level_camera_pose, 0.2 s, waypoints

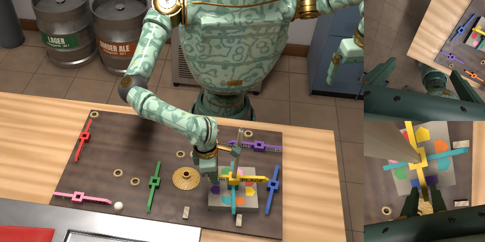R 92 1012 703, 21 98 -1, -5 0 -100, 24. L 462 737 833, 0 100 0, -100 0 -9, 110. Base. Camera 1890, 0 74 68, 100 1 0
R523753426521598499495500400024 L616684458500600500400500491110 B500500500

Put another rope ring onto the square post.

R519748427521598499494500400048 L615684458500600500400500491110
